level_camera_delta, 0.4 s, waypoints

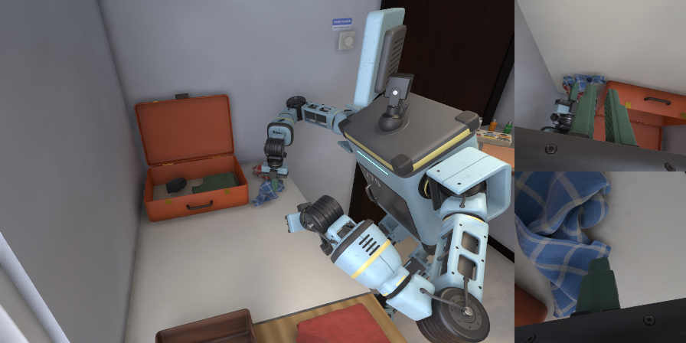R 55 724 1090, -1 100 0, 96 1 -27, 0. L 102 582 681, -18 71 68, -97 0 -25, 12. Base. Camera 773, -2 50 86, 100 3 0

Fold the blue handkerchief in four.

R504525500500485500501 B500500500
